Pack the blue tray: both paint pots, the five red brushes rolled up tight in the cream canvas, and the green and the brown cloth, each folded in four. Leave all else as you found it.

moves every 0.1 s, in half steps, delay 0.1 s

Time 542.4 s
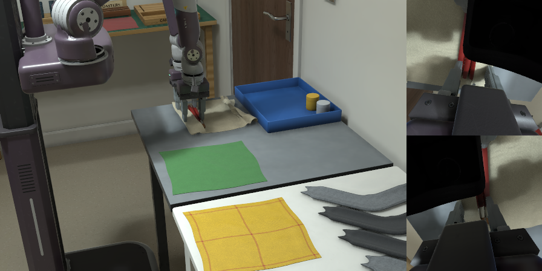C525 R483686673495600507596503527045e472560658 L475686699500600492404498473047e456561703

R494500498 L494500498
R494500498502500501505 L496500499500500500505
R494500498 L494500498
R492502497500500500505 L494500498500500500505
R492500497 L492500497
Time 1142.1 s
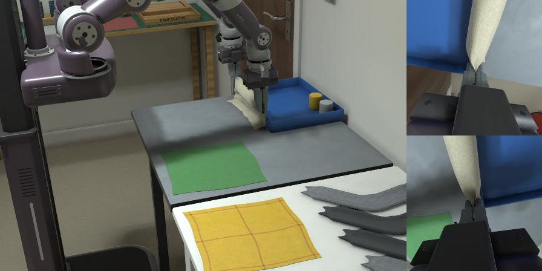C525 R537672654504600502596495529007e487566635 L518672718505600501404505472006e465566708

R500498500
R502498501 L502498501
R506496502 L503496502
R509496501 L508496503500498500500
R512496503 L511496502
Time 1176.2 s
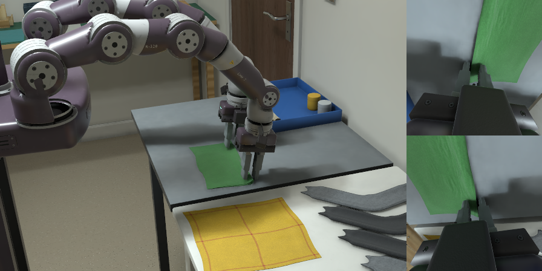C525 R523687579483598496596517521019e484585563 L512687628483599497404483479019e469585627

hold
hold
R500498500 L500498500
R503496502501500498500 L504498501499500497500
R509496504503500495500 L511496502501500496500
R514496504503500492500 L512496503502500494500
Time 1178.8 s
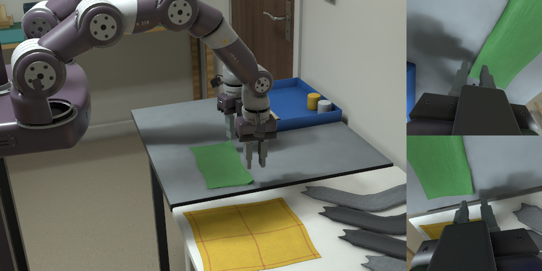C525 R525674571498600501598502522026e481565556 L514678624498600499415497448026e465571624

R489472466502500497504 L487484484502466497504
R486472467 L487486484502466497500
R484474466501500498500 L488488482499468497500
R484476466502500501500 L489490481498468499500
R484478466 L489492481500468500500
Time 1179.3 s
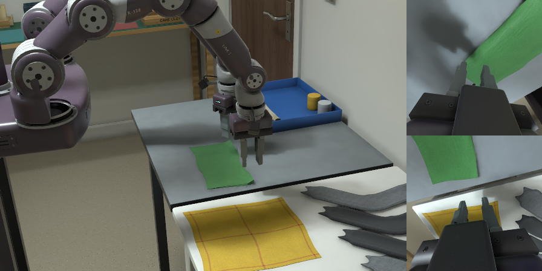C525 R522668562500600503598500522030e478556550 L511675620500600500434500425030e463566621

R484482466501500503500 L487496480500468500500
R481484466499500504500 L488496478500468500503
R481484466 L489496476500466500500
R481482466498500503500 L489496476500466500500
R481482466 L488496478498468499500
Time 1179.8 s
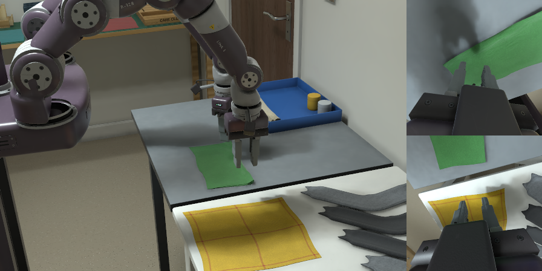C525 R518663553497600503598502522030e476551544 L509674614500600500460501408033e462564617

R481484466499500504500 L488496478497468501500
R480484465 L488498478499468502500
R481484466499500504500 L488498478500468500500
R481484466 L488498478500468500500
R481484466 L488496478500466500503
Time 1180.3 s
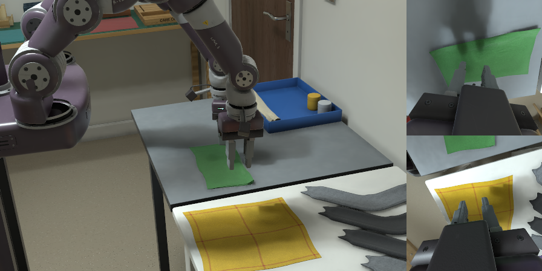C525 R514660544494600503598505522030e474547539 L506674608500600500488500401033e461563614

R480482465499500504500 L490496479500466500500
R481482466 L490496479498468499500
R484484470 L491498480498472499500
R485488476499500502500 L492498483500474500500
R488490482 L493498488499482502500
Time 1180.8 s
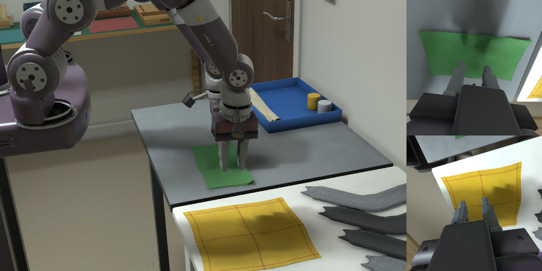C525 R509656535492600503597507521030e471543534 L504673602500600500516500401036e460562610

R490492489499500502500 L494498494497488501500
R496496495 L497498498
L497498501500498500500
R497498501 L497498501
hold
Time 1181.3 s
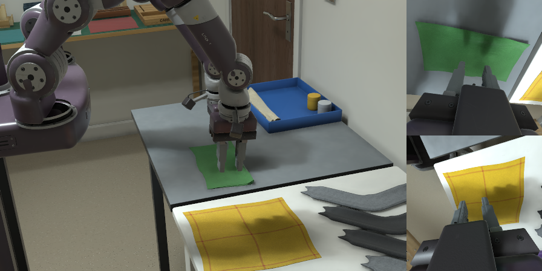C525 R509655534491600503597508521030e471542533 L504673601500600500522500402036e460562610

hold
L499500502
L498504503
R499498502 L497512505501502498500
L497516508
L497520508500502500500
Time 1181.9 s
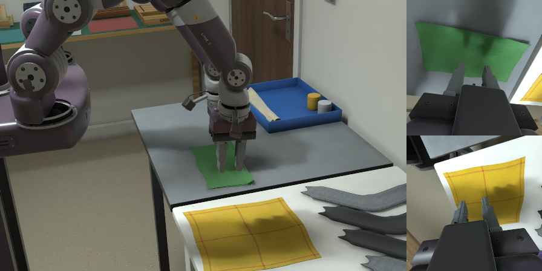C525 R509655534491600503597508521030e471542533 L504675602500600500521500402036e461564610

L499524509
L499526509500502500500
L497526508
L498524506
L497524505
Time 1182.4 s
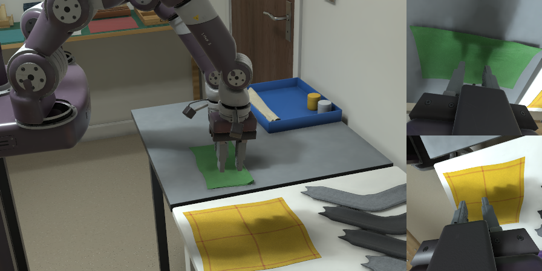C525 R509655534491600503597508521030e471542533 L504682603500600500520500402036e462569610

L498522503
L498520503
L499514502499502497500
L497508501
hold
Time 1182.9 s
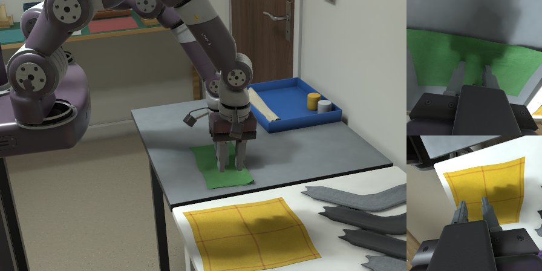C525 R509655534491600503597508521030e471542533 L504687604501600500519500402036e463573611

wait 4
L499498502
hold
hold
hold
L498500503
L498502503
L497504501
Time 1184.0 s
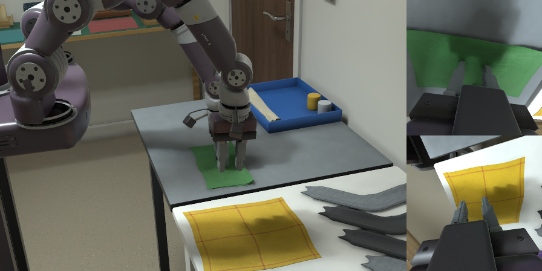C525 R509655534491600503597508521030e471542533 L504688604501600500519500402036e463573611

L498504499
L497504501
L499506502500500500497
L499506502500500500496
hold
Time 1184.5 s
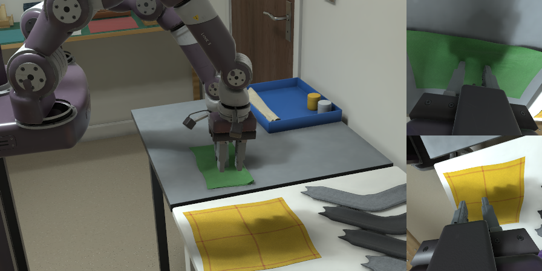C525 R508655534491600503597508521030e471542533 L504688604501600500519500402033e464574611

L497504501500500500503
hold
hold
hold
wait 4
L496506502500500500495
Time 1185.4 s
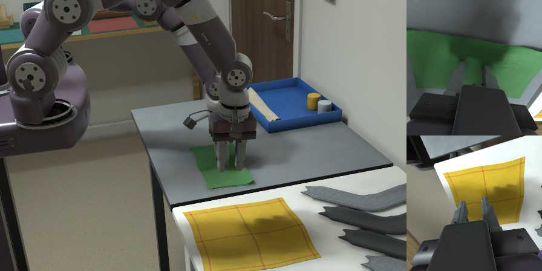C525 R509655534491600503597508521030e471542533 L504688604501600500519500402036e464574610

hold
L496504502
hold
L496504502500500500495
hold
hold
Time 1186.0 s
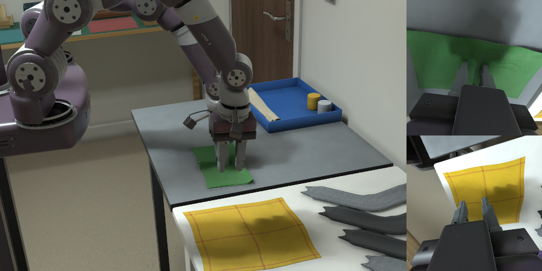C525 R509655534491600503597508521030e471542533 L504688604501600500519500402027e464574611

hold
L497506501500500500494
hold
L496504502
hold
L496504502500500500494
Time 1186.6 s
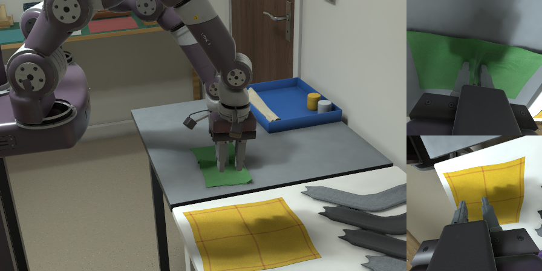C525 R509655534491600503597508521030e471542533 L504688604501600500519500402021e464574611

hold
hold
L496506502
L496506502500500500494
L496504502
hold
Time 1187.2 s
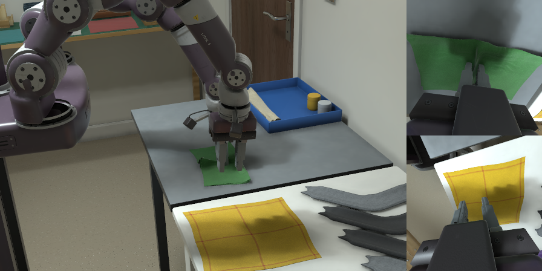C525 R509655534491600503597508521030e471542533 L504688604501600500519500402012e464574611

hold
L496506502500500500496
hold
L496504502
hold
L496504502500500500495
L494506501500500500495
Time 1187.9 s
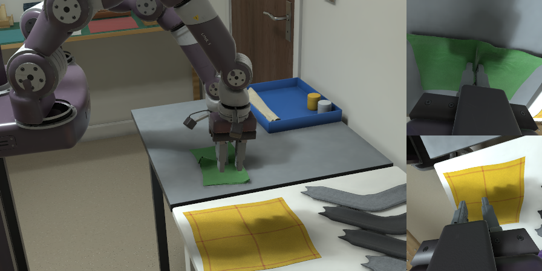C525 R509655534491600503597508521030e471542533 L504688604501600500519500402007e464574611

hold
L494504501
hold
hold
L496506502
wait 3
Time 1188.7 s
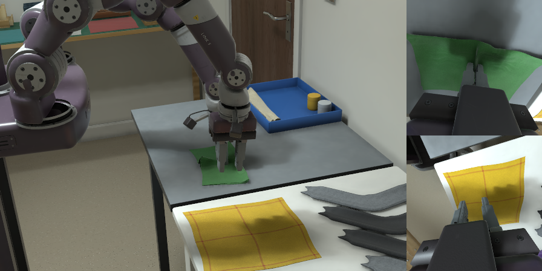C525 R509655534491600503597508521030e471542533 L504688604501600500519500402007e464574611

L497498501
L496496502
L494490501
L497478501
L497470501
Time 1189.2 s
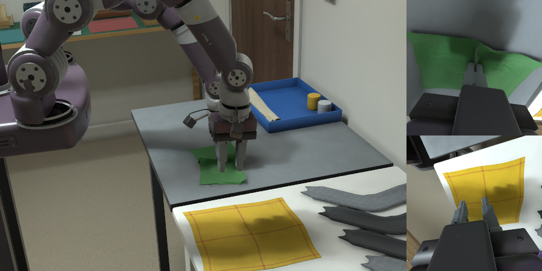C525 R509655534491600503597508521030e471542533 L504686604501600500519500402003e463572611

L497466501499502502490
L497466501
L499466502
L497466501
L497466501
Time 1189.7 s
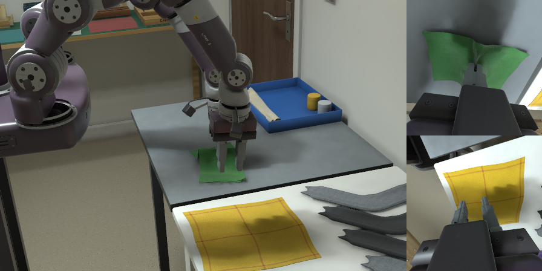C525 R509655534491600503597508521030e471542533 L504678604500600500519500402003e461565611

L497468501
L500466500
L497466501
L497466501
L497468501
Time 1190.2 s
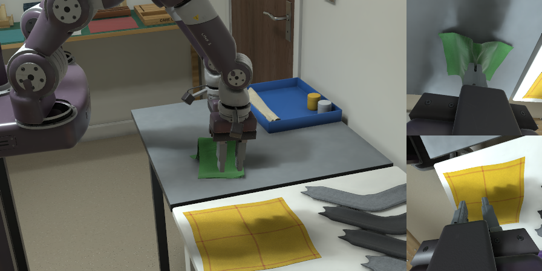C525 R509655534491600503597508521030e471542533 L504670604500600500519500402003e459559612

L499466502
L499466502
L499466502
L497466501
L497466501
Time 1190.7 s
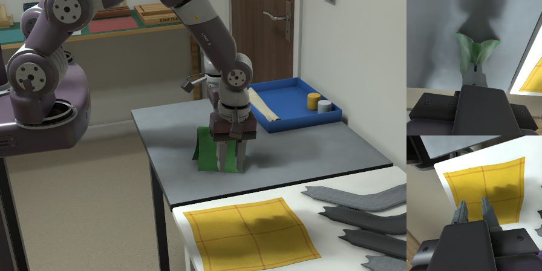C525 R509655534491600503597508521030e471542533 L504661604500600500519500402003e456553612

L497470501
L497474501
L497480501
L499486502
hold
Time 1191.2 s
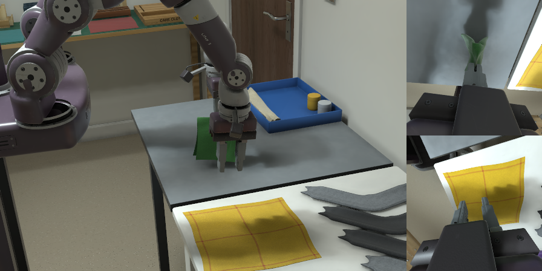C525 R509655534491600503597508521030e471542533 L504655604500600500519500402003e454549612

hold
L497498501
hold
hold
hold
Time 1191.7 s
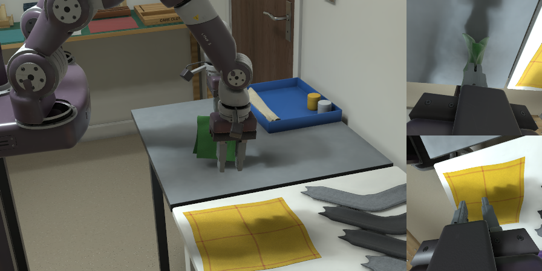C525 R509655534491600503597508521030e471542533 L504655604500600500519500402003e454549612

hold
hold
hold
hold
hold
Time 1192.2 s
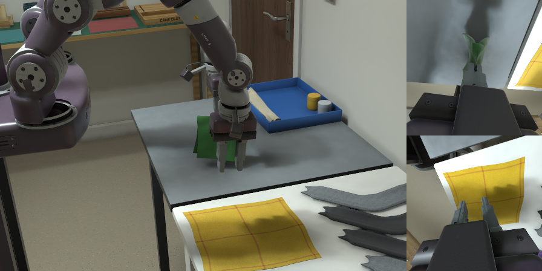C525 R509655534491600503597508521030e471542533 L504655604500600500519500402003e454549612

hold
hold
L501498498
L503498495
L509496489498498499500
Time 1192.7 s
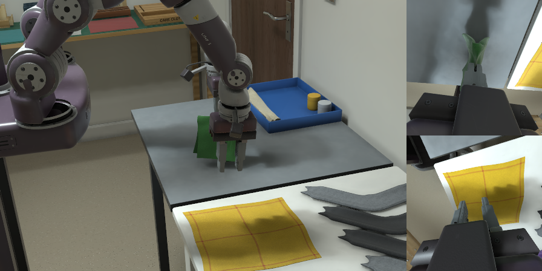C525 R509655534491600503597508521030e471542533 L505655603500600500519500402003e455550612

L517494485498498496500
L522494481496498495500
L521496478496498495500
L522496476496498495500
L522494476496498495500
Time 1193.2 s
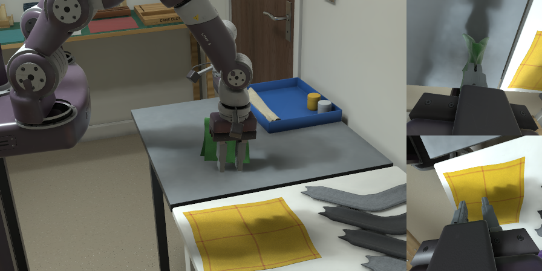C525 R509655534491600503597508521030e471542533 L510654598503600498521497402003e456552610

L524494478496498495500
L524494478496498495500
L524494478496498495500
L524492478496498495500
L522494476496498495500
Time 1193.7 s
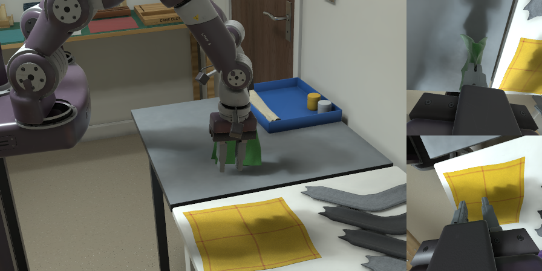C525 R509655534491600503597508521030e471542533 L517653592506600495522493403003e458556608

L522494476496498495500
L520494480496498495500
L518494483496498495500
L512496489
L507496493
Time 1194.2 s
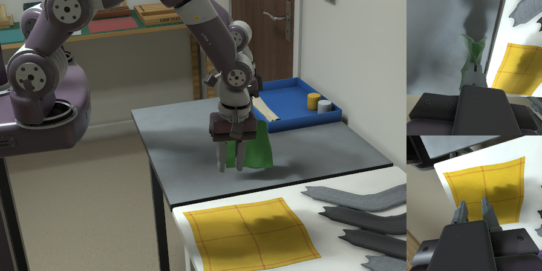C525 R509655534491600503597508521030e471542533 L523652587510599492523490403003e460559606

L502498497499500497500
hold
hold
hold
hold
